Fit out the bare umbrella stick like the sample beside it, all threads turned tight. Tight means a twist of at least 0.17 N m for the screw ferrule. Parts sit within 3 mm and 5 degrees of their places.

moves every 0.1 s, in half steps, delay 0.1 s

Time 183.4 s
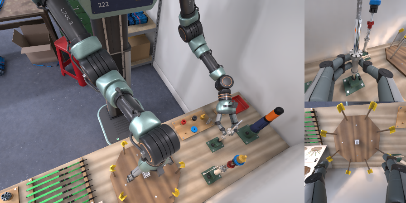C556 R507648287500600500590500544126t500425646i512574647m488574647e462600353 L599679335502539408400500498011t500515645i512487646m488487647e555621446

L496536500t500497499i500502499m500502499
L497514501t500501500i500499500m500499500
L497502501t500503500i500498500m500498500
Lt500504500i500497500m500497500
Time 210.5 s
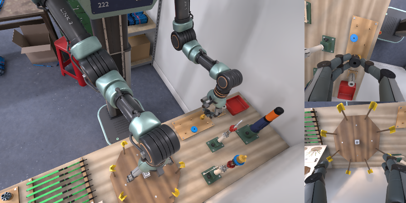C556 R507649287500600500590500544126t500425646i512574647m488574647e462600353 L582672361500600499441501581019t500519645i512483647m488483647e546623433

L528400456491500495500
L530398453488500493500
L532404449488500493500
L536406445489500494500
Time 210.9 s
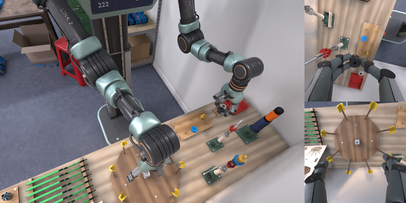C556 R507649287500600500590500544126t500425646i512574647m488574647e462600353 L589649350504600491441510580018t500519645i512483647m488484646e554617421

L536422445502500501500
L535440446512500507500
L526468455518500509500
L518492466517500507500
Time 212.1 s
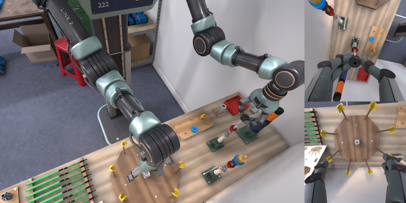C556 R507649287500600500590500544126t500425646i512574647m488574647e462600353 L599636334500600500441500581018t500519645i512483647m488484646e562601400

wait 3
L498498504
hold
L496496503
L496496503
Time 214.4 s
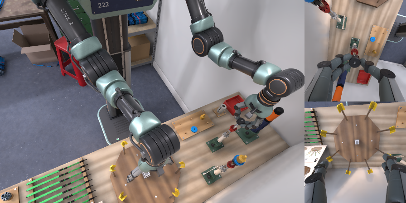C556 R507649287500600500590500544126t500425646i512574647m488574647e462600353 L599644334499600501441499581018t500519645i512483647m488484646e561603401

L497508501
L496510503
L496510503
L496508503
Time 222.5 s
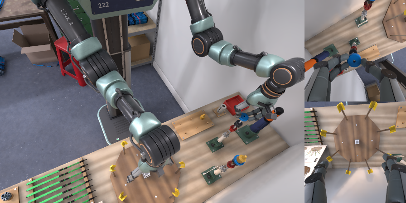C556 R507649287500600500590500544126t500425646i512574647m488574647e462600353 L598636334500600500400500507027t500521645i512477646m488478646e561602401

L504506500
L503502499
hold
hold
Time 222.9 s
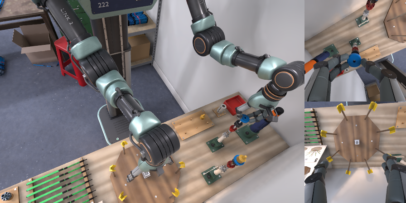C556 R507648287500600500590500544126t500425646i512574647m488574647e462600353 L600637334500600500400500507027t500521645i512477646m488478646e562601400

hold
L496498503
hold
hold
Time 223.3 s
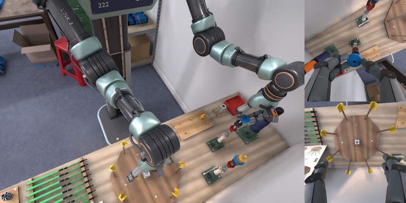C556 R507648287500600500590500544126t500425646i512574647m488574647e462600353 L599637334500600500400500507027t500521645i512477646m488478646e562601400

hold
L496498503
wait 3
L496500503
L495504502501500498500
L495506502
L495508502
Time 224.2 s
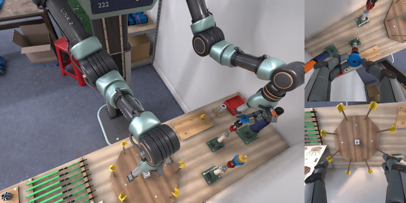C556 R507649287500600500590500544126t500425646i512574647m488574647e462600353 L599638334500600500400500507027t500521645i512477646m488478646e561602400

L496510503
L496510503
L496510503
L497508501
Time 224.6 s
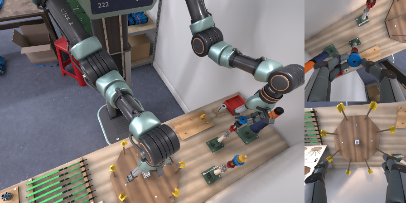C556 R507649287500600500590500544126t500425646i512574647m488574647e462600353 L599640334501600500400501507027t500521645i512477646m488478646e560603401

L497508501
L497508501
L496508503
L498508504
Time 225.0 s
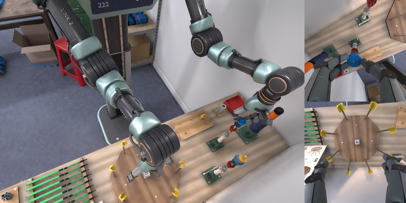C556 R507649287500600500590500544126t500425646i512574647m488574647e462600353 L599642334501600500400501507027t500521645i512477646m488478646e560603401

L498506504t500494498i500505499m500505499
L497504501t500499500i500501500m500501500
L497500501t500501500i500499500m500499500
Lt500502500i500497500m500497500
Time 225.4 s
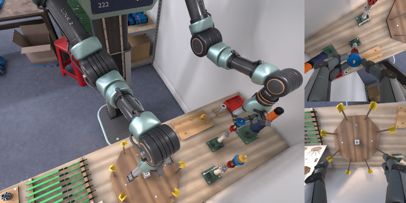C556 R507648287500600500590500544126t500425646i512574647m488574647e462600353 L599644334501600500400501507028t500522646i512476647m488477647e560603402

Lt500504500i500496500m500496500
Lt500507500i500495500m500495500
hold
Li500499500
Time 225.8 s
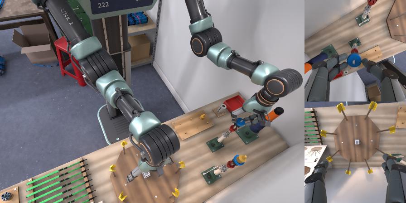C556 R507649287500600500590500544126t500425646i512574647m488574647e462600353 L599644334501600500400501507036t500526646i512473647m488474647e560603402

hold
hold
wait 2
L498480504493500496500
L494464511486500492500
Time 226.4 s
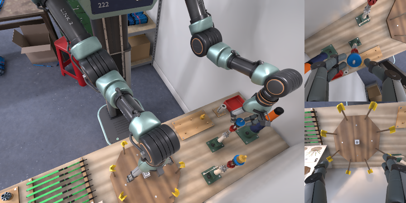C556 R507649287500600500590500544126t500425646i512574647m488574647e462600353 L599643334501600499400501507042t500530646i512471647m488471647e560604402

L487462536484500492500
L479476564488500493500t500495500i500504500m500505500
L475512580t500496499i500502499m500503499
L474546582t500493498i500505499m500505499
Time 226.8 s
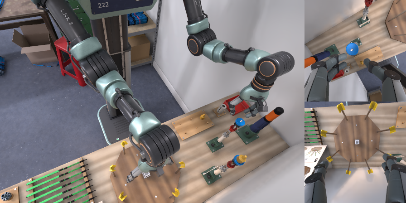C556 R507648287500600500590500544126t500425646i512574647m488574647e462600353 L596639344506599490400507507036t500527646i512474647m488474647e559613415

L475572580505500503500t500498500i500501500m500501500
L477578572509498505500t500495499i500504500m500504500
L478582566511498506500t500500501i500500501m500500501
L481584560511500506500t500501500i500501500
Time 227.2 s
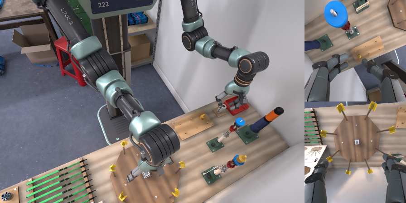C556 R507648287500600500590500544126t500425646i512574647m488574647e462600353 L591655359504600495400504506029t500523645i512476646m488477646e556619432

L481590556509500505500m500499500
L483594552507500504500
L485598544
L488600535504500502500
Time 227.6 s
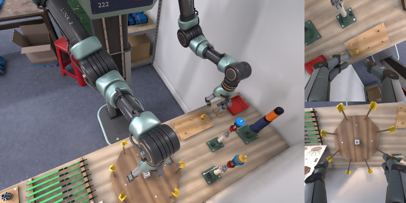C556 R507648287500600500590500544126t500425646i512574647m488574647e462600353 L589672369501600500400501506032t500525645i512476646m488476647e553622439

L490592522
L493576512
L496554507
L498534504
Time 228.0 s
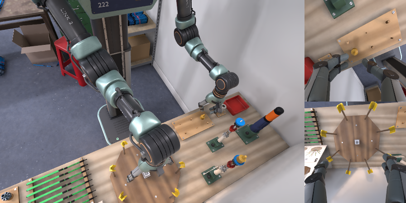C556 R507649287500600500590500544126t500425646i512574647m488574647e462600353 L587691373500600501400500506032t500525645i512476646m488476646e549623442

L498516499
L497508501
hold
hold
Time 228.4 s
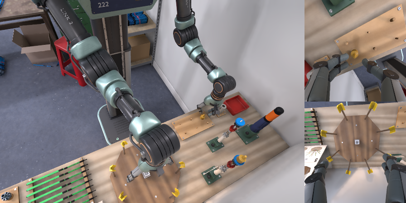C556 R507648287500600500590500544126t500425646i512574647m488574647e462600353 L587694373500600501400500506032t500525645i512476646m488476646e548623442

hold
hold
hold
L500498500
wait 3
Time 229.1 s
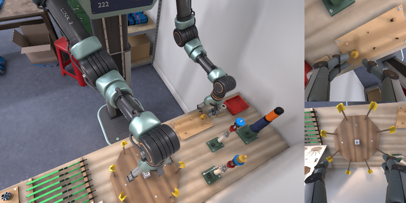C556 R507649287500600500590500544126t500425646i512574647m488574647e462600353 L588694373500600501400500506032t500525645i512476646m488476646e549623442

L498520499
L498544499497500501500t500501500
L497554501t500497500i500502500m500503500
L499548502t500498500
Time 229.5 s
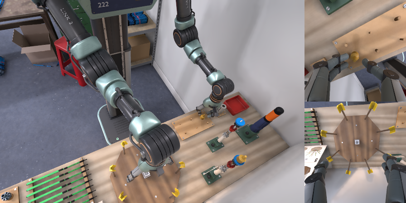C556 R507648287500600500590500544126t500425646i512574647m488574647e462600353 L588700373500600500400500506032t500525645i512476646m488476646e548623440

L500530500t500496500i500504500m500505500
L500512500t500496500i500504500m500505500
L497502501i500504500m500505500
Lt500496500i500504500m500505500
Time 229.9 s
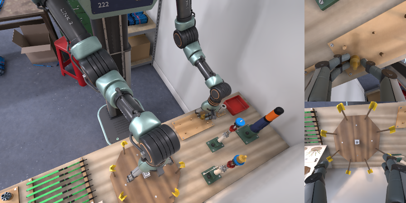C556 R507649287500600500590500544126t500425646i512574647m488574647e462600353 L588706373500600500400500506023t500521645i512480646m488481646e548623438

Lt500496500i500504500m500505500
Lt500501500i500504500m500499500
L499498502i500504500
Li500504500m500499499
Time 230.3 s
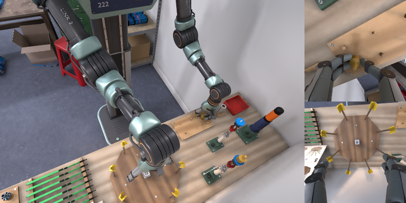C556 R507649287500600500590500544126t500425646i512574647m488574647e462600353 L588706373500600500400500506019t500520645i512484646m488482647e548623438

Li500504500
Li500505500
L499494502i500505500
L499478502i500502500
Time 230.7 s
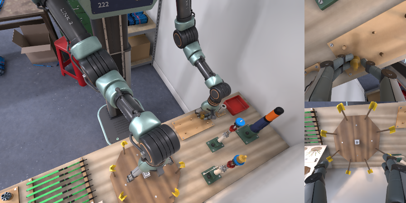C556 R507649287500600500590500544126t500425646i512574647m488574647e462600353 L588706373500600500400500506019t500521645i512488647m488482646e548623438

L497456501t500496499i500502499m500503500
L498432499500494500500t500493498i500504498m500505499
L499416497500486500500t500498500i500503500m500502500
L500416496500476500500t500497501i500503501m500504501
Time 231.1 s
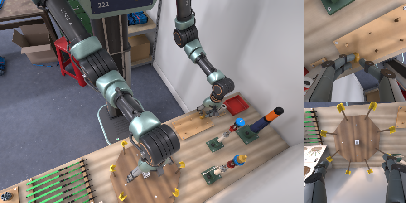C556 R507648287500600500590500544126t500425646i512574647m488574647e462600353 L588694372500600499400500502011t500516644i512493645m488485646e549623442

L501426494500468500500i500503501m500503501
L502434492500462500500t500497501m500504501
L501438489500460500500t500496500m500505500
L502442488500460500500t500495500m500506500
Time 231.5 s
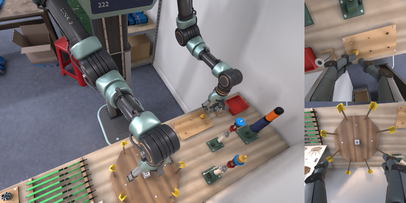C556 R507649287500600500590500544126t500425646i512574647m488574647e462600353 L588681371500600499402500480007t500515645i512495647m488488647e551623442

L503446486500460500500t500495500i500501500m500506500
L503450486498460499500t500495500m500506500
L504452484498460499500t500495500
L504454484497460501500t500499500m500502499
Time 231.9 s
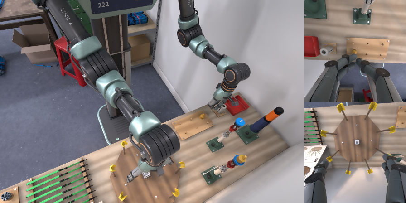C556 R507649287500600500590500544126t500425646i512574647m488574647e462600353 L590670368501600499413500450000t500508645i512496647m488495647e554621439

L505452482496460500500t500495497i500505498m500505497
L503456481496460500500t500489495i500509496m500509496
L504458480496462498500t500486493i500511495m500511495
L504458480496462500500t500493497i500505498m500506498
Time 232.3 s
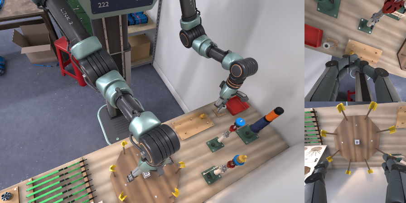C556 R507649287500600500590500544126t500425646i512574647m488574647e462600353 L591662364501600496428498430000t500505644i512498646m488498645e556620437

L505458478496460500500t500501500i500501500m500501500
L506458476496460500500t500501500
L504460475494462499500t500499500i500501500m500501500
L506460476493462501500
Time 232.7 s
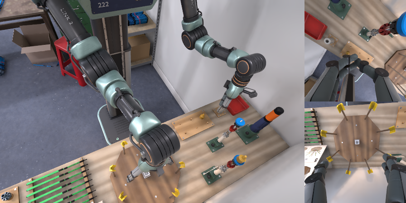C556 R507649287500600500590500544126t500425646i512574647m488574647e462600353 L592653358503600493453496412000t500507645i512498646m488498646e557619431

L507460474493460501500i500501499
L508462472493460501500i500501499m500501499
L508462468493462501500
L509460466495462502500
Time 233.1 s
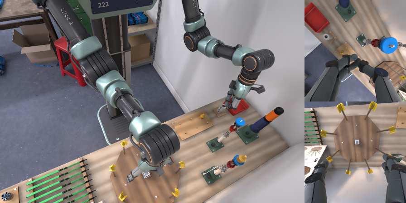C556 R507648287500600500590500544126t500425646i512574647m488574647e462600353 L594645352505599489479491403000t500506645i512497646m488497646e559616425

L510460464495460502500
L510462460496462503500
L513462455498462504500
L513468455505466507500
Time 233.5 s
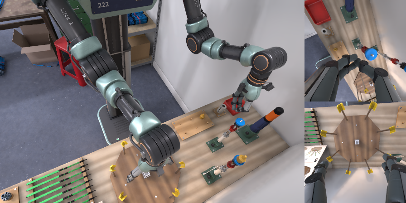C556 R507648287500600500590500544126t500425646i512574647m488574647e462600353 L597638344506599489507488401000t500506645i512497646m488497646e560612415

L512474456513470509500
L511484463515480510500
L507492470512488507500
L504500480507494504500
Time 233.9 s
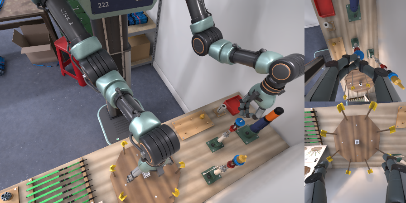C556 R507649287500600500590500544126t500425646i512574647m488574647e462600353 L600635336501600497523497403000t500506645i512497646m488497646e562604405

L502502488
L501504494500500500500
hold
hold
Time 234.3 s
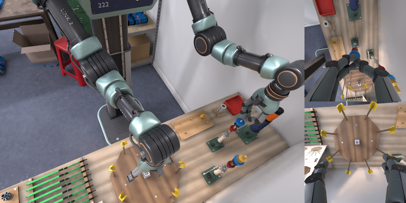C556 R507648287500600500590500544126t500425646i512574647m488574647e462600353 L600635333500600500524500403000t500506645i512497646m488497646e562600400

L497498501
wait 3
Lt500503500i500496500m500496500
Lt500512501i500486501m500486501
Lt500517501i500483501m500483501
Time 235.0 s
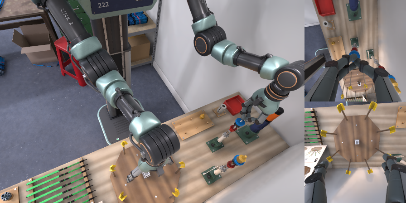C556 R507648287500600500590500544126t500425646i512574647m488574647e462600353 L600636333500600500524500403000t500509645i512494646m488494646e562600400

Lt500516500i500482500m500482500
Lt500510500m500489500
hold
hold
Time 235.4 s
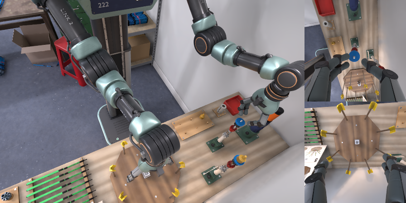C556 R507649287500600500590500544126t500425646i512574647m488574647e462600353 L600636333500600500524500403030t500524645i512478646m488478646e562600400

hold
Lm500499500
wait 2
L480494499493500496500
L460492499486502492500
L442502510486512492500
